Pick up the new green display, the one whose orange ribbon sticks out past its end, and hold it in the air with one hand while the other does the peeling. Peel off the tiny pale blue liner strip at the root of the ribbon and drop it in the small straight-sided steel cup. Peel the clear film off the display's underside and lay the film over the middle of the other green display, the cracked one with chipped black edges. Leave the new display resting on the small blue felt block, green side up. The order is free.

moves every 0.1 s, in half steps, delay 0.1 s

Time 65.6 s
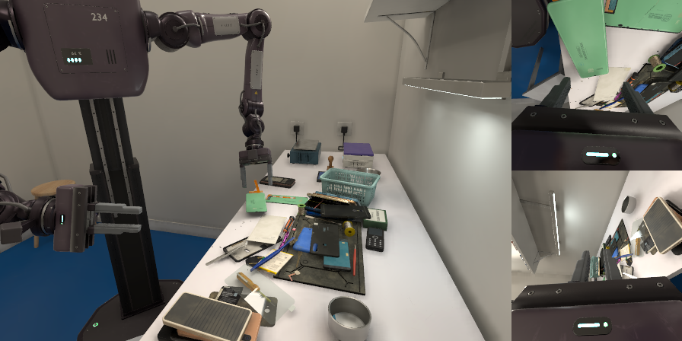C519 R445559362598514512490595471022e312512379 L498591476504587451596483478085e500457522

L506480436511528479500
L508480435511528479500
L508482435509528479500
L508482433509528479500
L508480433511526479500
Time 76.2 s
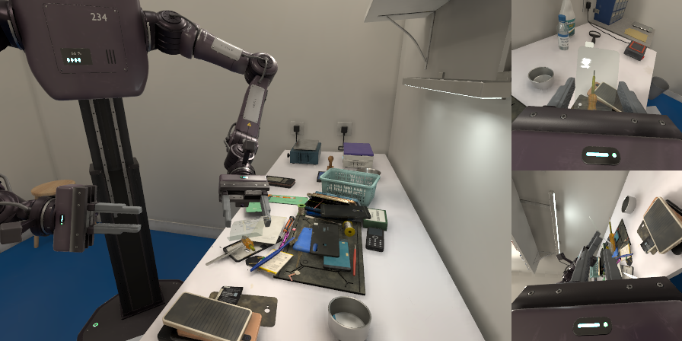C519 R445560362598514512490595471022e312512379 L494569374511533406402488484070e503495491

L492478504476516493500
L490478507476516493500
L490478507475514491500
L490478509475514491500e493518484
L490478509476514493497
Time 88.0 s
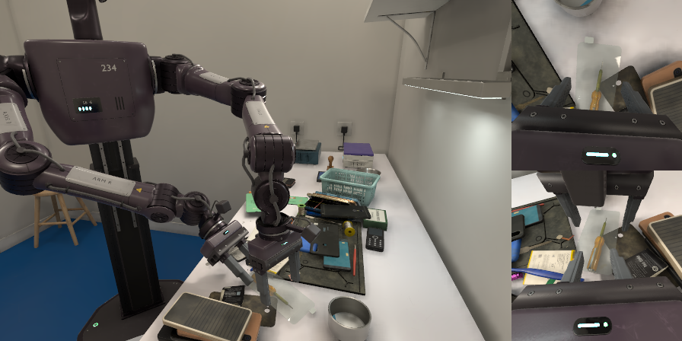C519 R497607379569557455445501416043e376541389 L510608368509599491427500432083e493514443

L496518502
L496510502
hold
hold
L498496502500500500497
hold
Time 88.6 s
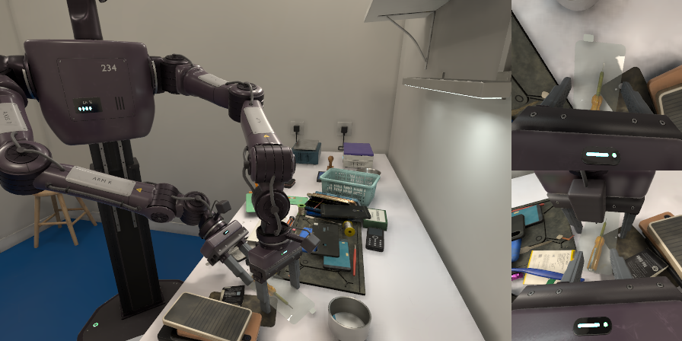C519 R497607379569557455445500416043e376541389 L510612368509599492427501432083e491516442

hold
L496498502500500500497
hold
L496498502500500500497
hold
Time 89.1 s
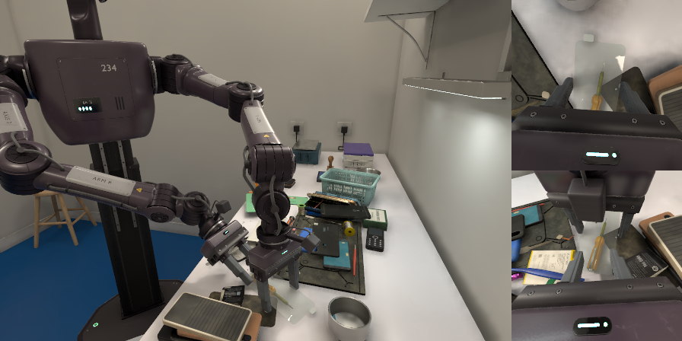C519 R497607379569557455445500416043e376541389 L510612368509599492427501432077e491516442

L498498502500500500497
hold
L498498502500500500497
hold
hold
L498496500500500498508
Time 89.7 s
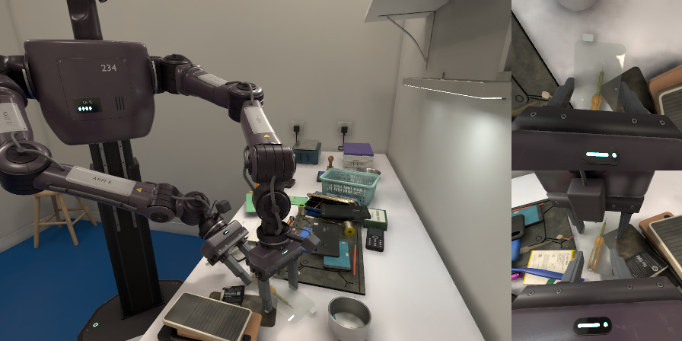C519 R497607379569557455445500416043e376541389 L510612368508599492427501432072e491516442

hold
hold
L496498502
hold
hold
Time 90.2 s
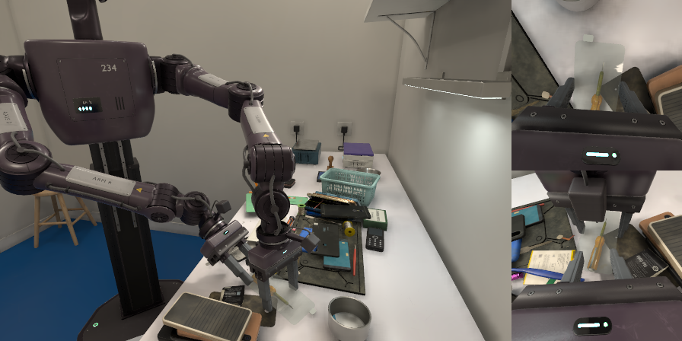C519 R497607379569557455445501416043e376541389 L510612368509599492427501432072e491516442

hold
R488478507
R479456511
R469442512504496496500
R456444509511492489497
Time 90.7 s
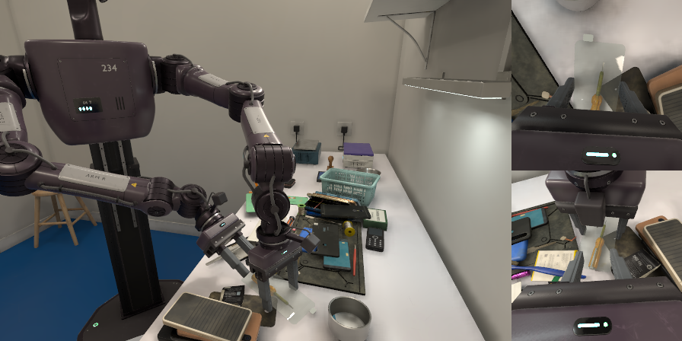C519 R494601381569557456446501416043e374540386 L510612368509599492427501432072e491516442

R446452505517490483500
R442458501521486479500 L498498502
R444460497523484479497e408500467
R448460493525484479494 L498496502
R453464489525484477500 L496484504498500498500
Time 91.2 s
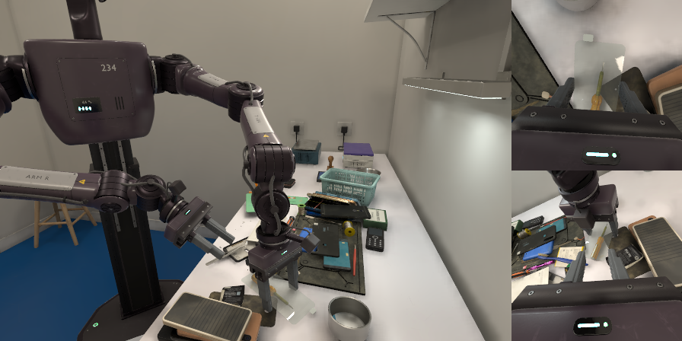C519 R480588381582551475458525413034e352539374 L510612368509599492427501432072e491515442

R457466482523484477497 L496472504494502496500
R462468474523484479500 L494468506492502492500
R468468468523482479497 L492470506489502491500
R470470466523482479500 L492472506487502491500
R470470466523484479500 L492472506487502489500
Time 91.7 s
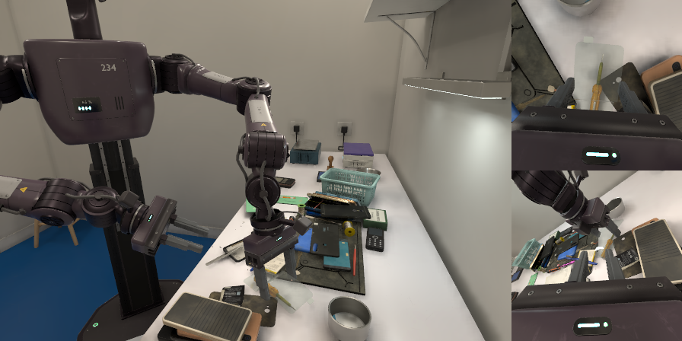C519 R470579374594535499480551416028e332536370 L509605369515598484426501433072e497513449

R472470466523484479500 L492474506487504489500
R472470468523486479496 L492474506487504489500
R474476471519488483500 L494474508487502489500
R481482481513490487500 L492474508487502489500
R489488491508494492500 L492476506487502489500
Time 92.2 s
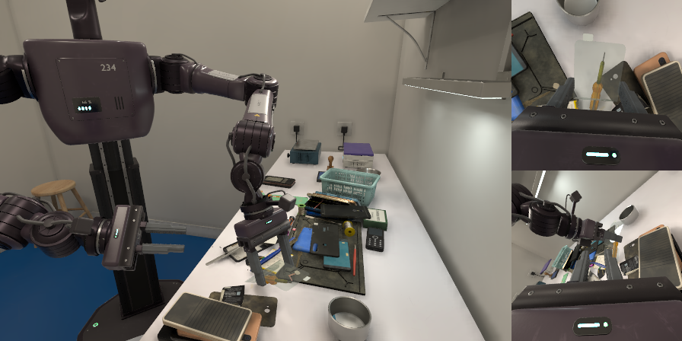C519 R463572365597516517501568427024e324535370 L507598371525593472424501435072e502511459

L492478506487502491500
L494486504
L498494502
hold
hold
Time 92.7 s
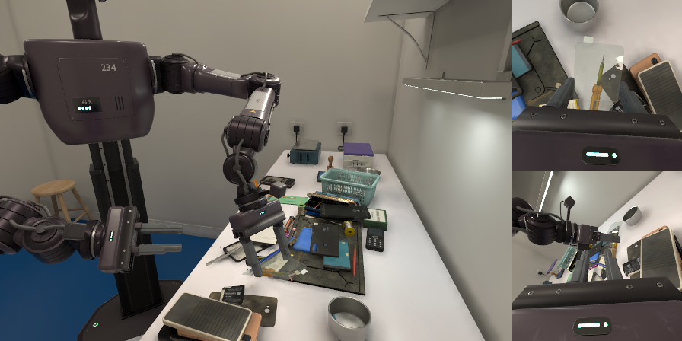C519 R462572364597514519504570429024e324535370 L506595371529589466423500436072e505510465

hold
hold
L494494502492506496500
L492490502484512495500
L490486505478514493500
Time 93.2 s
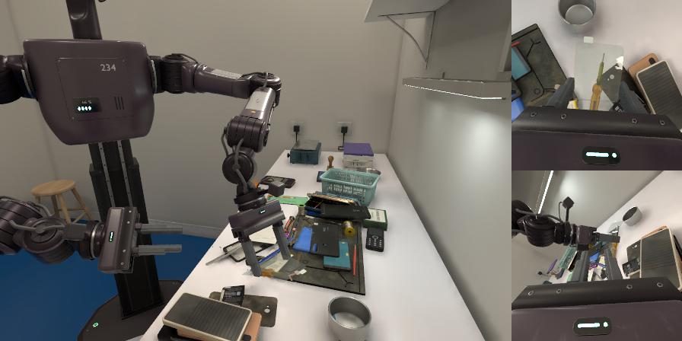C519 R462572364597514519504570429024e324535370 L506594371529587461422499438072e505510466

L488484505476516493500
L486484505476516493500
L486482503476516493500
L486484505476516493500
L486484505476516493500
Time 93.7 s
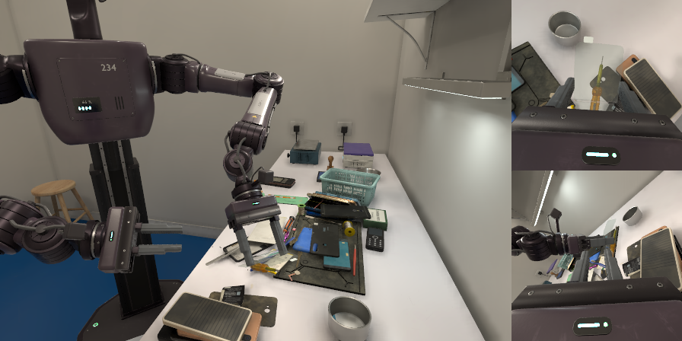C519 R462572364597514518504570429024e324535370 L503590372527574439413492451072e508509481

L486482503476518493500
L486480503476518493500
L484480505474516493500
L484482505476516493500
L486480505476516493500
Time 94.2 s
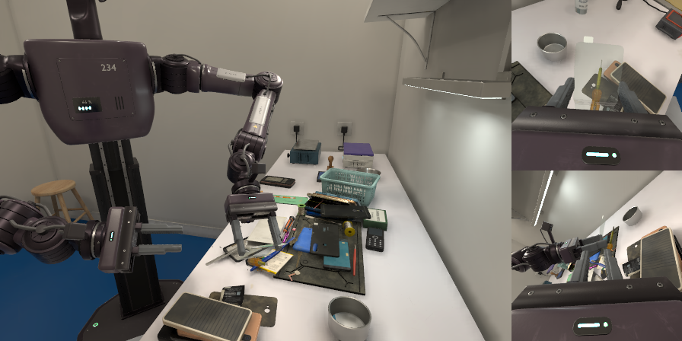C519 R462572364597514519504570429024e324535370 L499586373520557420406488468072e508509493

L484480505476516495500
L486480505474516493500
L484482505474516493500e498508502
L484482507476516493500e500504496
L484480507476516493500e498510498
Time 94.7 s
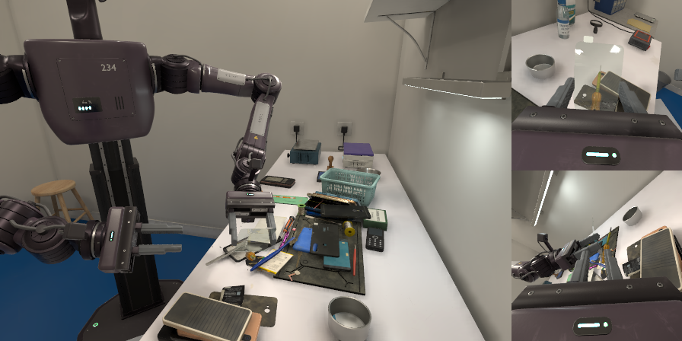C519 R462572365597514518504570429024e324535370 L496581375509535407402488486072e507510497

L484480507476516493500e498514496
L484480507476516493500
L484480507476516493500
L482482509476516493500
L482482509476516493500
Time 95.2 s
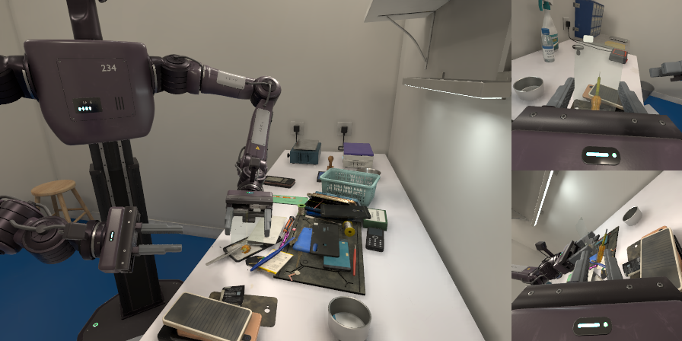C519 R462572365597514518504570429024e324535370 L492576377496513401400493504072e506513497

L484482509476516493500
L484484509480514495500
L488486507484510495500
L492490502
L494496502498502500500
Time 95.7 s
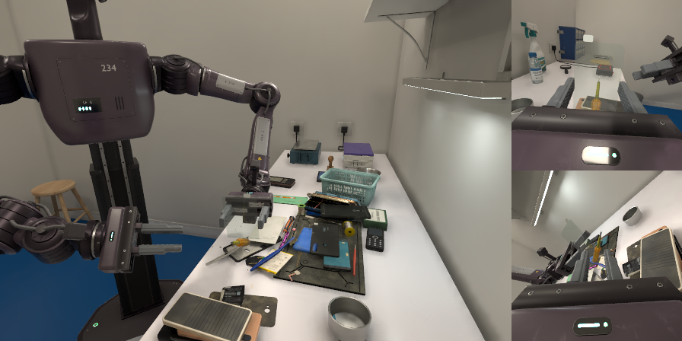C519 R462572364597514518504570429024e324535370 L489572378483495402401501517072e506517495

hold
hold
hold
hold
hold
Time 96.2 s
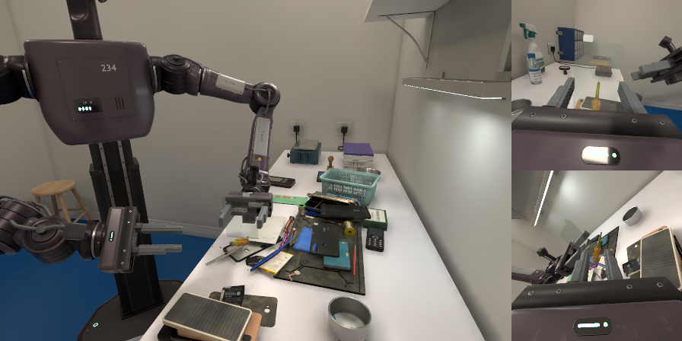C519 R462572364597514518504570429024e324535370 L489572379483495402401500517072e506518495

R516504507506504504500 L498498500
R535508514515508509500
R545512517519510513500
R547514517521512513500
R547514517523512513500
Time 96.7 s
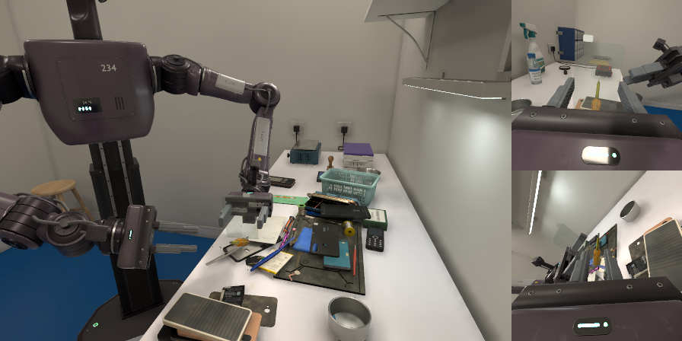C519 R470574367597519515494577437024e329537370 L489572379483495402401500517072e505518495

R545514517521512513500
R545514515515510509500
R543512512510506505500
R537508508506504504500
R528506504502502502497
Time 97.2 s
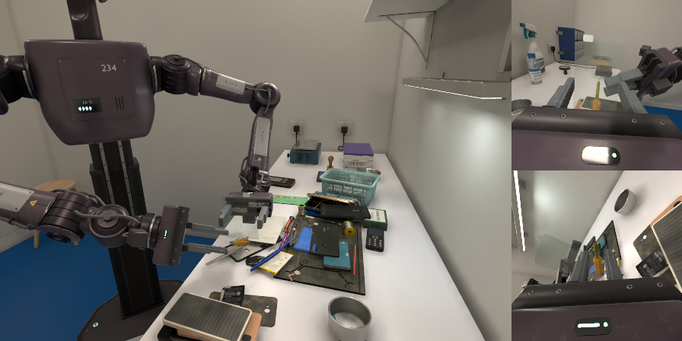C519 R484578371596525510483585450024e342541373 L489572379483495402401500517072e506518495

R522506503500500500497
R518504503500500500497
R510500503
hold
hold
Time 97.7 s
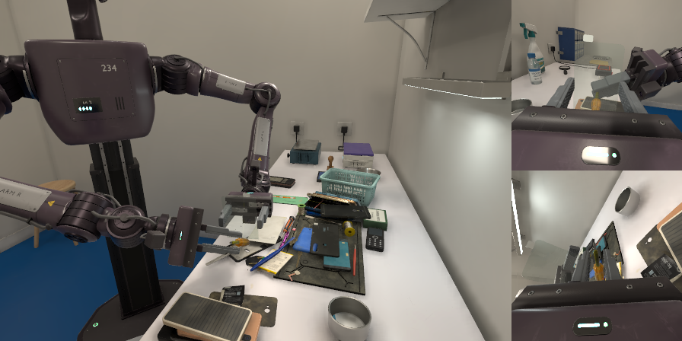C519 R489580372596526510482585451021e349542375 L489572378483495402401500517072e506518495

R496498500500500500479
hold
hold
R498498502
hold
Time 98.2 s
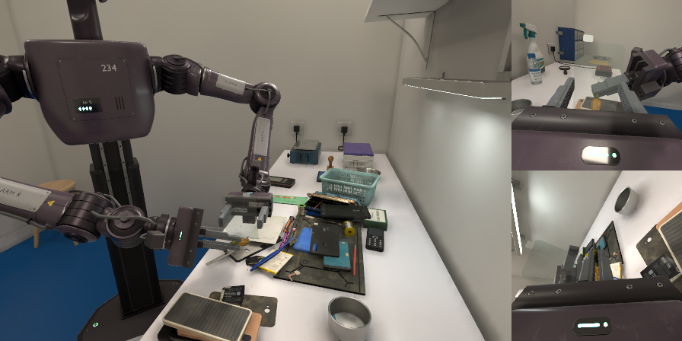C519 R489580371596526509482585451005e349542375 L489572378483495402401500517072e506518495

hold
hold
R498496500508500498500 L498492504
R498492498516500495500 L498486506
R496488498522500495500 L498480508
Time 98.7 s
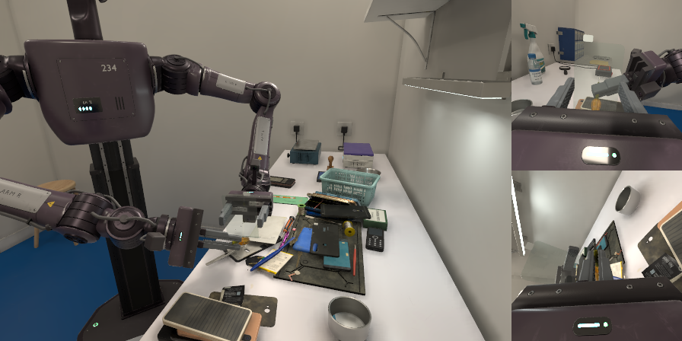C519 R489579371596525511483587455005e349542375 L489571379483495402401500517072e506517495

R496486498526500493500 L499476510
R498486498528500492500 L501474510
R498488500530500492500 L501470510
R496488500530500492500 L501468510
R496486500530500492500 L499468512
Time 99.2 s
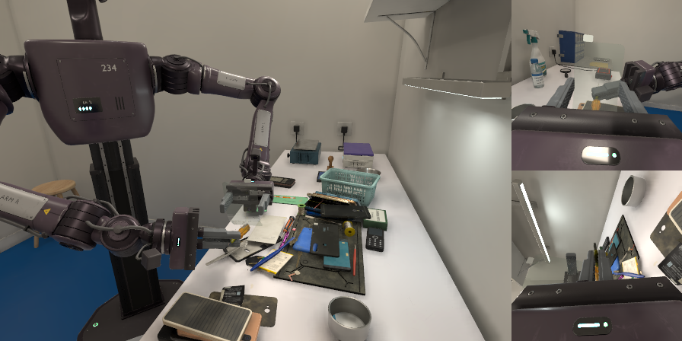C519 R489577371598515516489597479005e349545378 L490565381483495402401500517072e506513500

R498486502530500492500 L499466512
R498486502530500492500 L501464510
R496488500530500492500 L501462510
R496488500530500492500 L499464510
R498492500518500495500 L499468510
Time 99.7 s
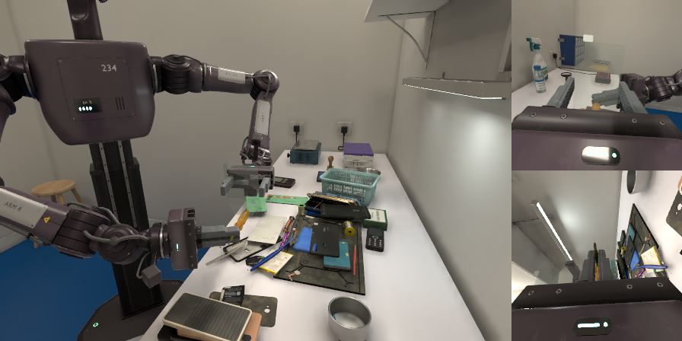C519 R489573371598503519496600507005e350548381 L490556384483495402401500517072e506507507

R498496500 L499474512
L501476510
L498480508
L498488504
hold
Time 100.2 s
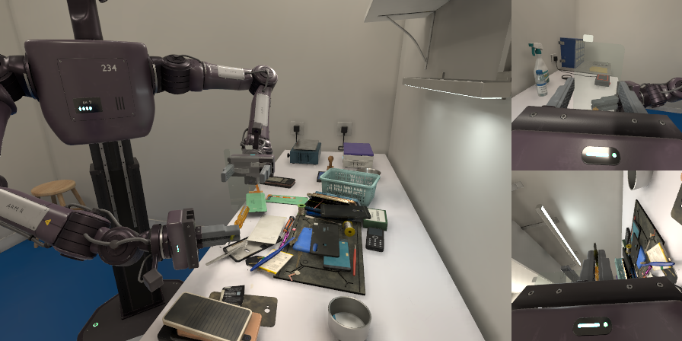C519 R489573371598501519497599512005e350549382 L491550387483495402401500517072e504504512

hold
hold
L510502527
L523506555504496502500
L536518570510488507500
L546532573519482511500
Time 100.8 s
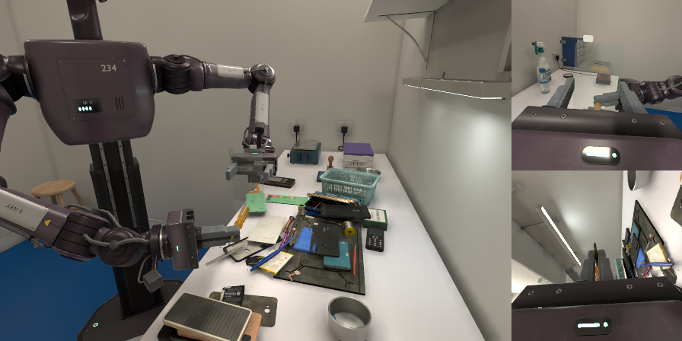C519 R489573371598501519497599512005e350549382 L494551392484496401401499516072e503501517

L550542573523478515500
L550544573525476515500
L552544573525476515500
L552542575525476515500e470476542
L550542575525476515500e468478540
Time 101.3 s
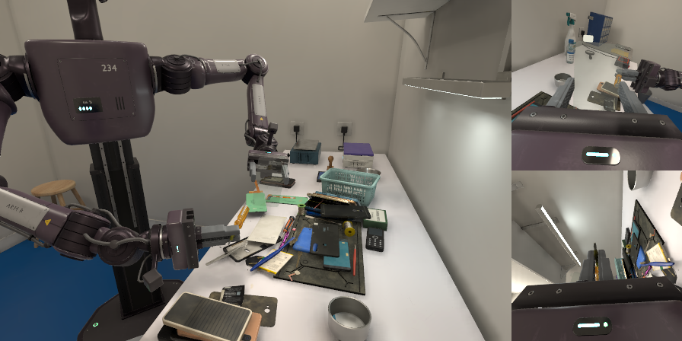C519 R489573371598501519497599512005e350549382 L508562412504516401401485494072e496492529

L550540575523476515500e476476527
L548544575525476517500e477476523
L546540573525476515500
L538536570523476515500
L530534568523476515500
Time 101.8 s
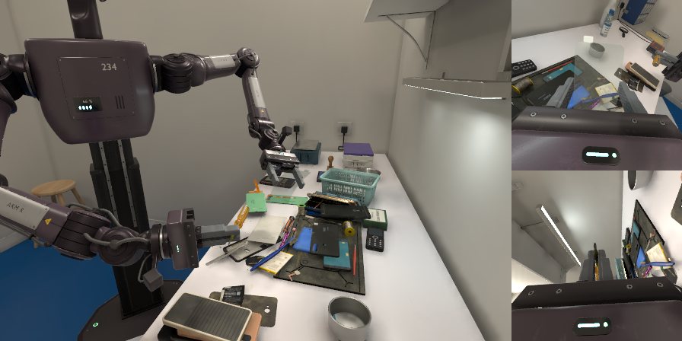C519 R489573371598501519497599512005e350549382 L522574433522540411409475467072e488486538

L522530565523478513500
L516526561523480513500
L509524558521480515500
L505522556521478513500
L503520554521480513500
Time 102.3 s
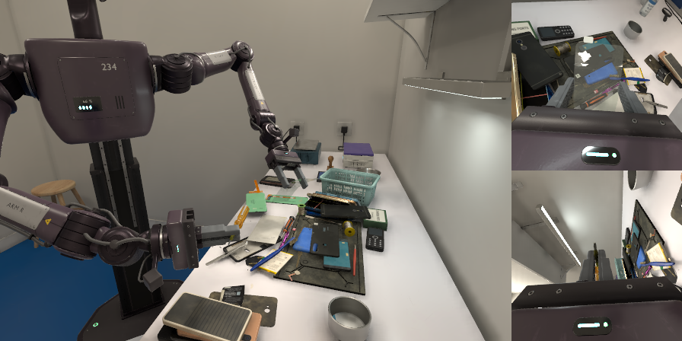C519 R489573371598501519497599512005e350549383 L529582451532561427422473443072e483480542

L499518552521480513500
L499518552521480513500
L497518550521480513500
L497518552521480513500e494496502
L497518552521480513500e496498502
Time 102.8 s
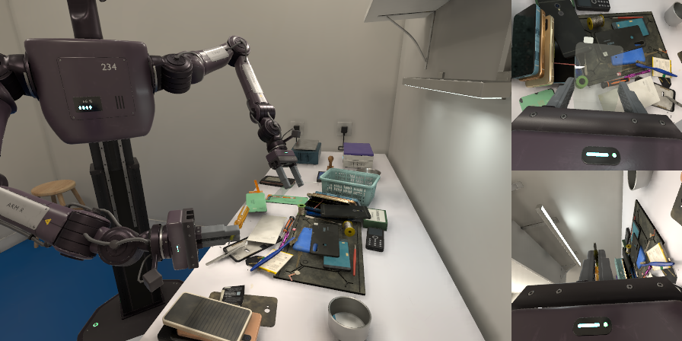C519 R489573371598501519497599512005e350549382 L530588465535578448438478425072e480475543

L497516552521480513500
L497518554521480513500
L497518554521480513500
L495516552519482513500
L495516552519480513500
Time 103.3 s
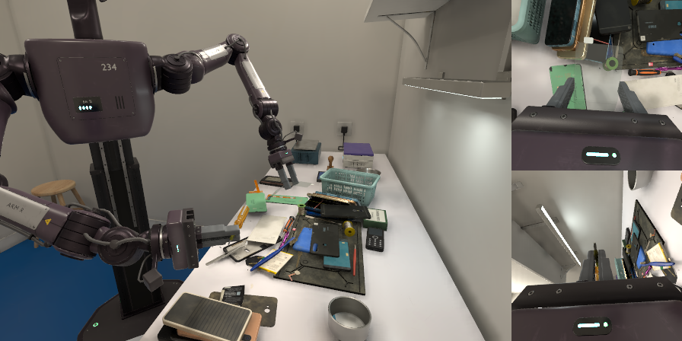C519 R489573371598501519497599512005e350549382 L529594480533590471457487411072e479474542

L495516552521480513500
L497514544519484511500
L496510534514488507500
L497504520508492504500
hold
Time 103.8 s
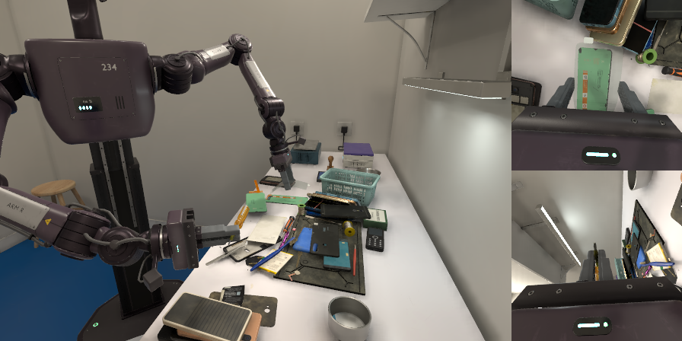C519 R489573371598501519497599512005e350549382 L529598493526596492472499404072e482474540

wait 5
L498498500
hold
hold
L494512500
L492526500
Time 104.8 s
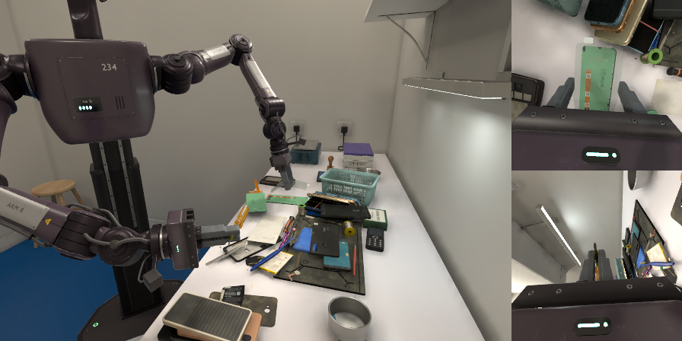C519 R489573371598501519497599512005e350549382 L529598493525596493474500404072e483474540

L494530502500502502500
L496528500e516522491
L498524500e512522495
L500518498e514516491
L502516500e514514491
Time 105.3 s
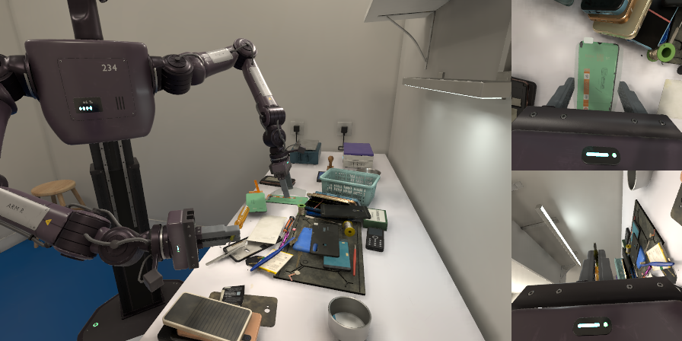C519 R489573371598501519497599512005e350549382 L528606493524597493473500404072e486479538

L504518500e514518491
L504518498e513514489
L502516500
L500508500
hold
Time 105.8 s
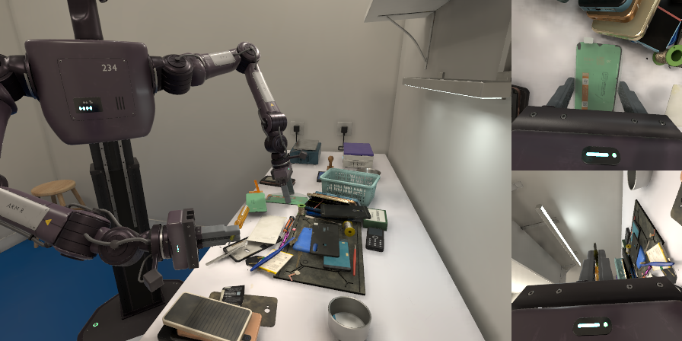C519 R489573371598501519497599512005e350549382 L530611493524597493473500404072e490482535

hold
hold
hold
L498498500500500500514
hold
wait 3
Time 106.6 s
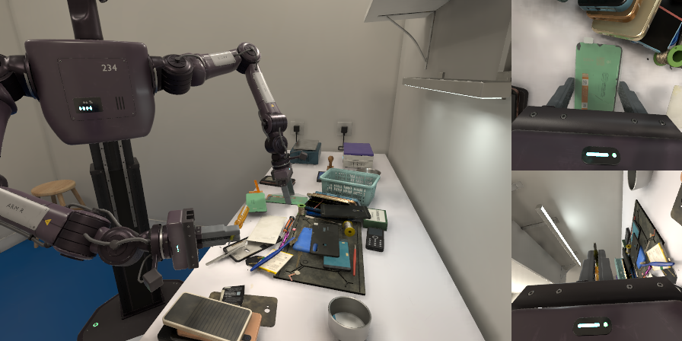C519 R489573371598501519497599512005e350549382 L530612493524597493473500404072e490482535

hold
hold
hold
L498488502
L498470502
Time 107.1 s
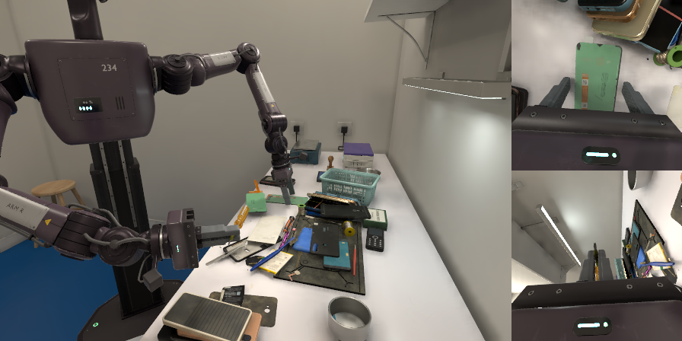C519 R489573371598501519497599512005e350549382 L530611493524597493473500404086e490482535

L498454500
L498448500
L498452502
L498456502
L498468500
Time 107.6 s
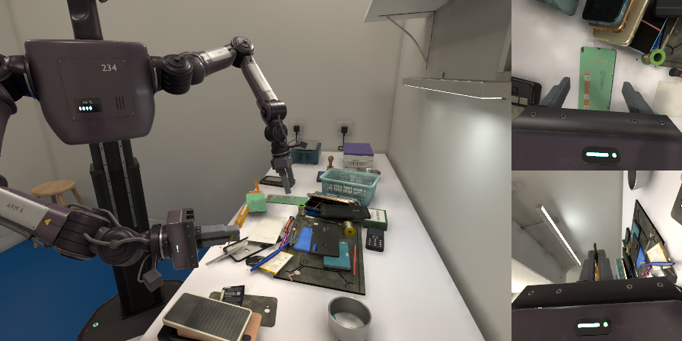C519 R489573371598501519497599512005e350549382 L530600493524597493473500404086e484476539

L498484500
hold
hold
L494488472496508500496
L491478444492518502490
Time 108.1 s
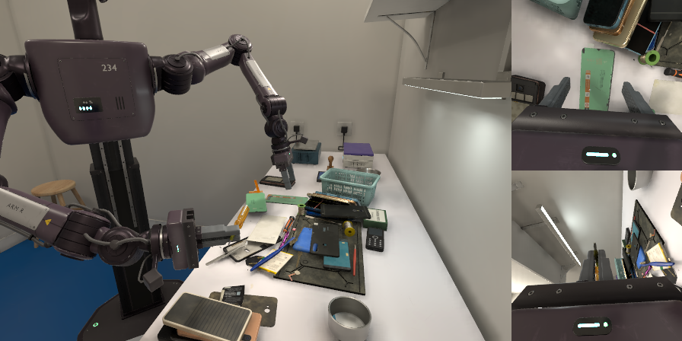C519 R489573371598501519497599512005e350549382 L530596492524597493472500404086e482474540

L486470425490528505500
L485464411488532507485e512520497
L485460407486532507500e516522493
L485460407486532507494e521520487
L483462409488534507500
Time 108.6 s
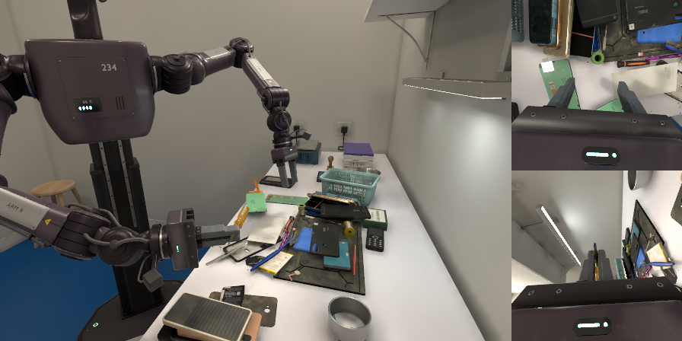C519 R489573371598501519497599512005e350549382 L526587469515596477447488416065e484477539

L483462407488534505495
L481462407486532507500
L481462407486532507495
L479464409488532507500
L473468409488534507495
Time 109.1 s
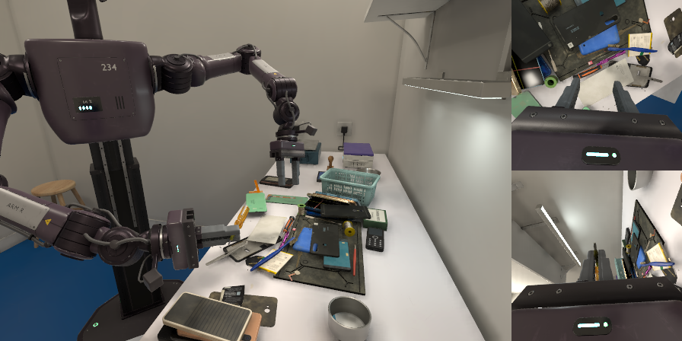C519 R489573371598501519497599512005e350549382 L522578443499593463425475439054e492484533

L469470412486532505500
L467472412486532505496
L463474414488532507500
L457478414488530507497
L455480414488530505500
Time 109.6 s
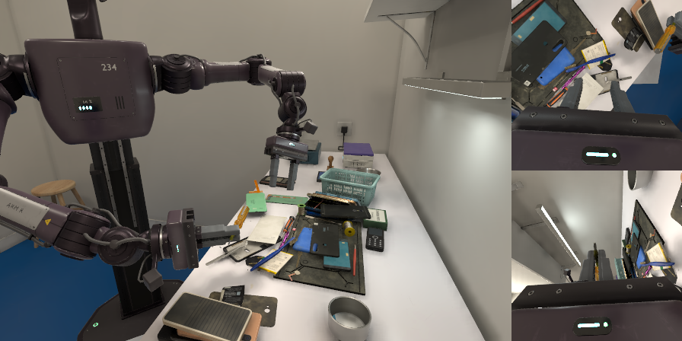C519 R489573371598501518497599512005e350549382 L513570418481588456412464468042e501494520

L453482417488530505496
L453484417488530507500
L451482417488530507500
L451484419488530505500e513526413
L453484421488530505496
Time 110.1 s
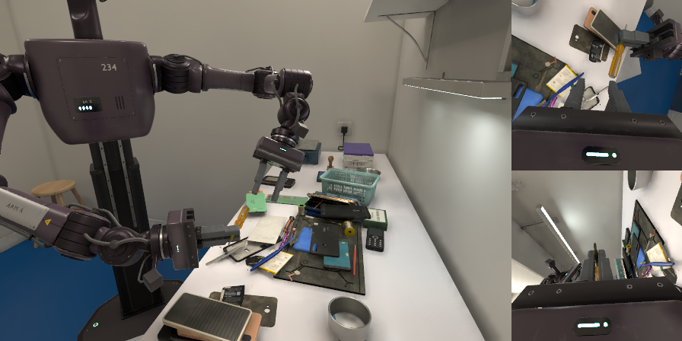C519 R489573371598501518497599512005e350549382 L501566395463581455410457498038e507505501

L460484434490524505500
L469488452492518502500
L483492475
L494496494498502500500
hold
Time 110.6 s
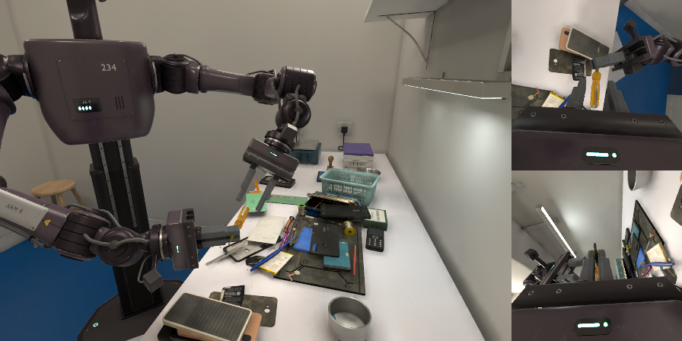C519 R489573371598501519497599512005e350549382 L493563381453577457412455517034e508509484

hold
L487514491500500500497
L479528483
L475532481
L479528485
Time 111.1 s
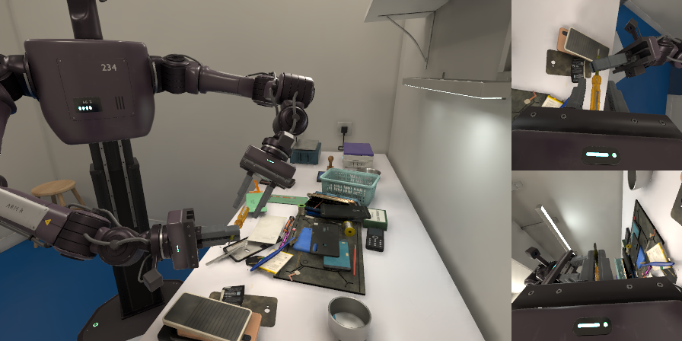C519 R489573371598501519497599512005e350549382 L491568379452577457412455517034e508510482

L481522489500500500497
L486516493
hold
L496500498
L498498500500500500472
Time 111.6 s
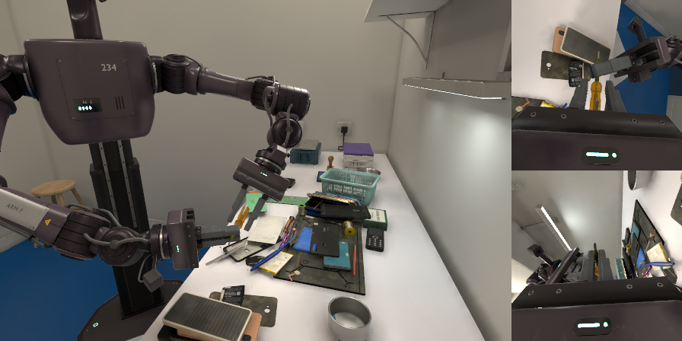C519 R489573371598501519497599512005e350549382 L488572376452577457412455517028e507513480

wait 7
L496496502
hold
hold
hold
R496498500500500500512
hold
hold
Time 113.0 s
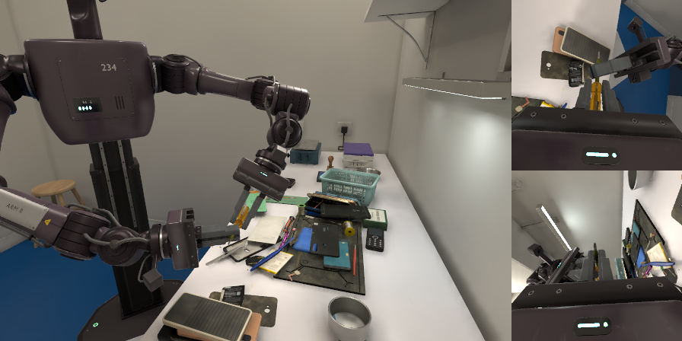C519 R489573371598501519497599512005e350549382 L488572376452577457412455517016e507513479

hold
L498498502
hold
R486498501
R466498496
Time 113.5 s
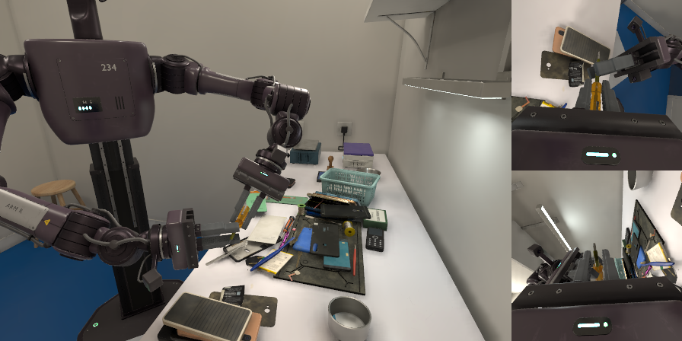C519 R489573371598501519497599512017e350549382 L488572376452577457412455517016e507513480

R445494491
R429488488
R421482486 L498504500500494496500
R417480487 L502516498500486492500
R425480488 L508530498499478488500
